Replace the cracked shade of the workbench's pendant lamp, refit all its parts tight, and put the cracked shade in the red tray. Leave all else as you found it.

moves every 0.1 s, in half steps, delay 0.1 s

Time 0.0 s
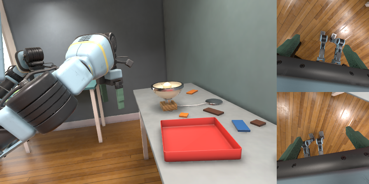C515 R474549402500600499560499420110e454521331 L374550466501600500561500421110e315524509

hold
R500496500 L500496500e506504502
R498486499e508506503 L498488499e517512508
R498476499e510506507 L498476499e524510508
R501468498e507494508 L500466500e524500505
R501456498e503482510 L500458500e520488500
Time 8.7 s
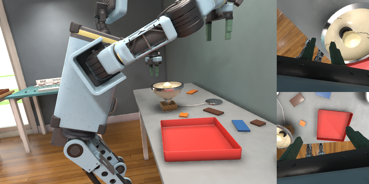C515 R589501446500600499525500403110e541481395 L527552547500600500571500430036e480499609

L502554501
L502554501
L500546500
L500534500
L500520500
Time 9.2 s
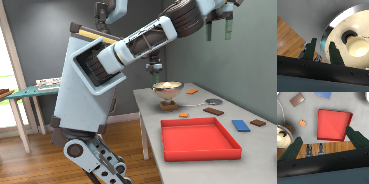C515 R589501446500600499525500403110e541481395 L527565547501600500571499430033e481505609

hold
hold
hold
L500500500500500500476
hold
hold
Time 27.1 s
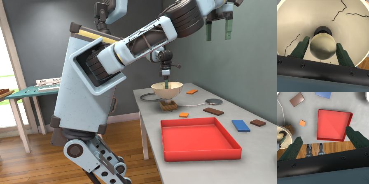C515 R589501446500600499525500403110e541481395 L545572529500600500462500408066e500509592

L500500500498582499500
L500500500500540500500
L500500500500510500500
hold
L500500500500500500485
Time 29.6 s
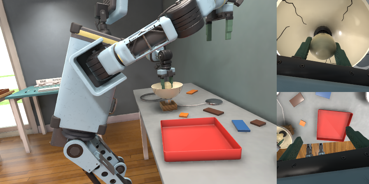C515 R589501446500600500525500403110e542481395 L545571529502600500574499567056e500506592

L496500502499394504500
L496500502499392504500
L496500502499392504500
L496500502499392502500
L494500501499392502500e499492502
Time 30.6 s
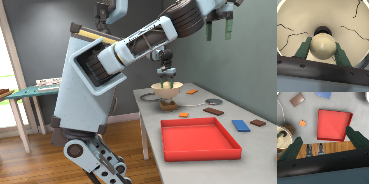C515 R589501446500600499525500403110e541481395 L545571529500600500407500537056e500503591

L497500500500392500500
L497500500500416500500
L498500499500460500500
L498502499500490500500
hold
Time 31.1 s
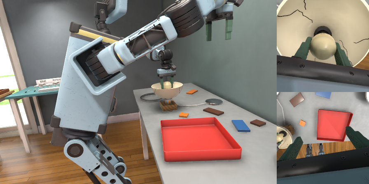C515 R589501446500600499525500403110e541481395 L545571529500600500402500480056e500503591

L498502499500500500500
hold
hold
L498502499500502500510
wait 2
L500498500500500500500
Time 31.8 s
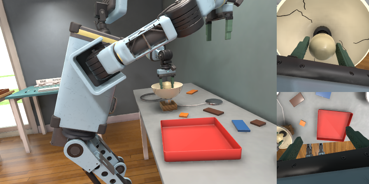C515 R589501446500600499525500403110e541481395 L545571529500600500402500480066e500503591

L500498500500524500500
L500500500500568500500
L500500500500598500500
L502500501498606499500e499498502
L500500500497606500500
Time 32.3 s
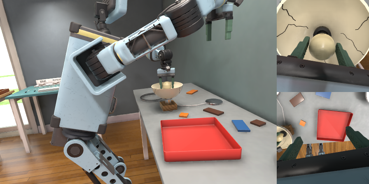C515 R589501446500600499525500403110e541481395 L545571529500600500409500542066e500503591

L500500500500608500500
L500500500500608500500
L500500500500608500500
L500500500498608499500
L500500500498608499500e499500502
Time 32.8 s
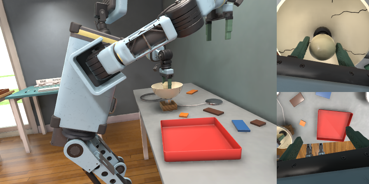C515 R589501446500600500525500403110e541481395 L545571529500600500488500599066e500505592

L500500500500608500500
L500500500500608500500
L500500500499606502500
L500500500500606500500
L500500500498608499500e500500500
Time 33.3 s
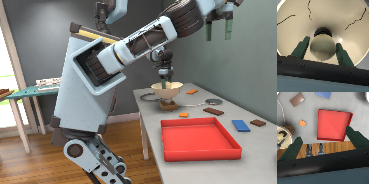C515 R589501446500600499525500403110e541481395 L545571529500600500578500563066e500506592

L500500500498608499500
L500500500500608500500
L500502500500608500500
L500500500499608502500e500500500
L500500500499608502500
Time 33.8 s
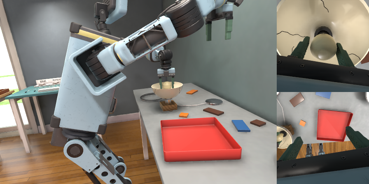C515 R589501446500600499525500403110e541481395 L545571529500600500597500477066e500507592

L500500500500608500500
L500502500498606499500
L500500500498606499500e500498500
L500500500500608500500
L500498500500608500500
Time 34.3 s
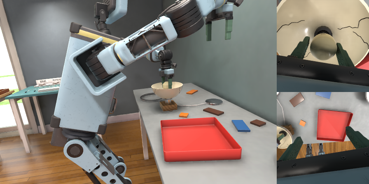C515 R589501446500600499525500403110e542481395 L545571529500600500522500402066e500507592

L500500500500608500500
L500500500500608500500
L500500500500608500500e500498500
L500500500500584500500
L500500500500540500500
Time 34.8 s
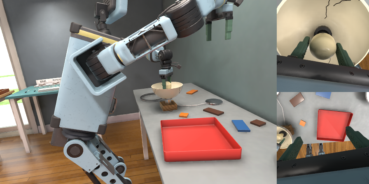C515 R589501446500600499525500403110e542481395 L545571529500600500433500426066e500508592

hold
hold
L500500500500500500486
hold
hold
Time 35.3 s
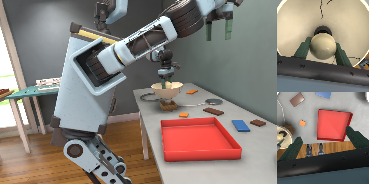C515 R589501446500600499525500403110e542481395 L545571530500600500430501429056e500508592

hold
hold
L500500500499500502495
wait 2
L498500499500454500500
L498500499500410500500
L500500500500394500500e500496500
L500500500500392500500
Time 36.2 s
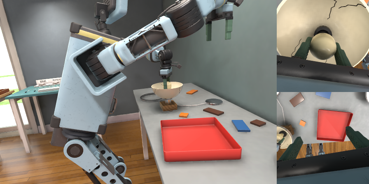C515 R589501446500600499525500403110e542481395 L545571529500600500476500403056e500508592

L500500500500392500500
L500500500500392500500
L500500500502392501500e501492498
L500500503502392501500
L500500503502392501500
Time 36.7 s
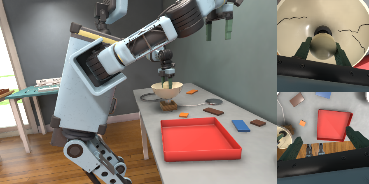C515 R589501446500600499525500403110e542481395 L545571529500600499570499429056e500507592

L500500503502392501500
L500500503502392501500e501494498
L498500503502392501500
L498500503502392501500
L498500503500392503500e500490497
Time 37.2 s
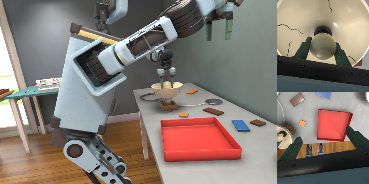C515 R589501446500600500525500403110e542481395 L545571529501600499599499512056e500507592

L498500503500392503500
L498500503502392504500
L496500502500392503500
L496500502500392503500
L496500502500392503500
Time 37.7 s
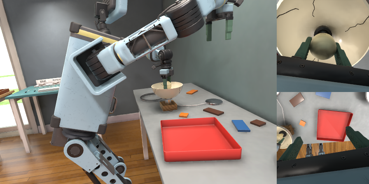C515 R589502446500600499525500403110e541481395 L545571529501600500533500594056e500505592

L494500501500392503500e500492500
L494500501500394503500
L494500501500394503500
L494498501499392502500
L496498499502392501500e498488499
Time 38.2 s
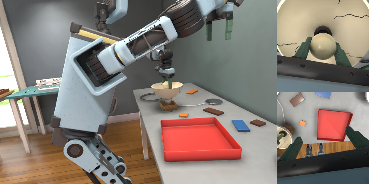C515 R589501446500600500525500403110e541481395 L545570529501600500437500578056e500504592

L496496499502392501500
L496496499500392500500
L496494499502392501500
L497494498500400503500e501488498
L497494498499438502500
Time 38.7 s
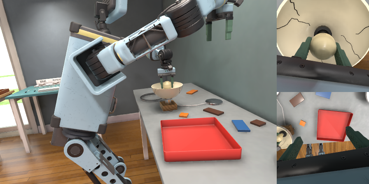C515 R589501446500600499525500403110e541481395 L545570530501600500401501489056e500502591

L498494499499478502500
hold
hold
L498494499499500502510
hold
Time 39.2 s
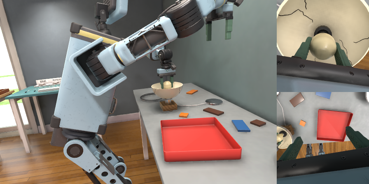C515 R589501446500600499525500403110e542481395 L545570529501600500402501480063e500501591

hold
L500502500502500501500
L500502500502508501500
L500500500500546500500
L500500500498586499500
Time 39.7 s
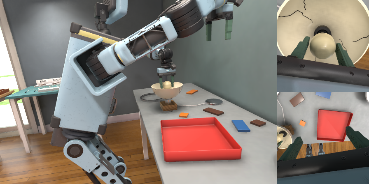C515 R589501446500600499525500403110e542481395 L545569529500600500401500486066e500501591

L499500502500604500500
L500500500500608500500
L500502500500608500500e500502500
L500502500500608500500
L500500500497608500500
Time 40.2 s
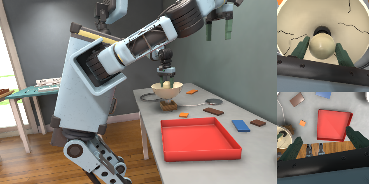C515 R589501446500600500525500403110e542481395 L545569529500600500441500581066e500503591

L500502500497608500500
L500500500500608500500e500500500
L500500500500608500500
L500500500498608499500
L500502500498608499500
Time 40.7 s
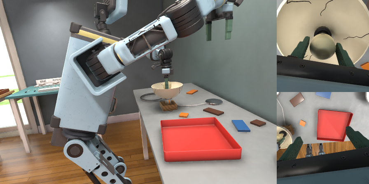C515 R589501446500600500525500403110e542481395 L545570529500600500538500592066e500505592

L500500500500608500500
L500500500500608500500e501498498
L500500500500608500500
L500500500498608499500
L500500500497608500500
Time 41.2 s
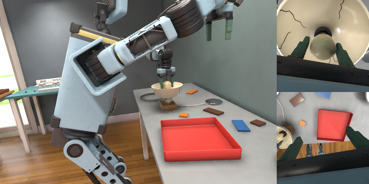C515 R589501446500600499525500403110e542481395 L545570529500600500597500526066e500506592

L500500500500608500500e501500498
L500500500500608500500
L500500500500608500500
L500502500500608500500
L500502500500608500500
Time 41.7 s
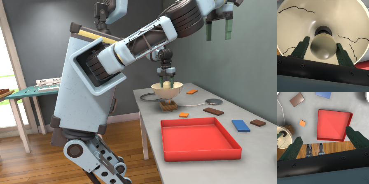C515 R589501446500600499525500403110e542481395 L545570529500600500565500424066e500508592

L500500500499608502500e500498500
L500500500499608502500
L501500498498608499500
L500500500498600499500
L500500500500562500500
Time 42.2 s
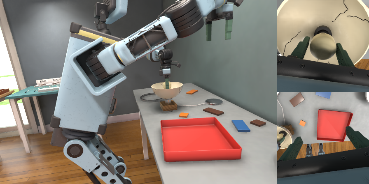C515 R589501446500600499525500403110e542481395 L545570529500600500472500404066e500508592

L500500500500524500500
L500500500500504500500
L500500500500500500486
hold
hold
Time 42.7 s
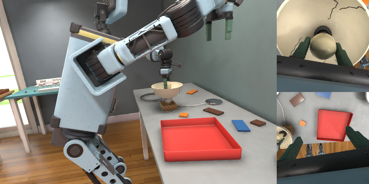C515 R589501446500600499525500403110e542481395 L545570529500600500462500408056e500509592

hold
hold
L500500500500498500495
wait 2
L500500500500456500500e501492498
L500500500502410501500
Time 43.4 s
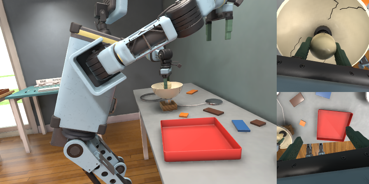C515 R589501446500600499525500403110e542481395 L545570529500600500466500406055e500508592

L500500500502392501500
L500500500500392500500
L499500502500392500500e497494500
L499500502500392500500
L499498502502392501500
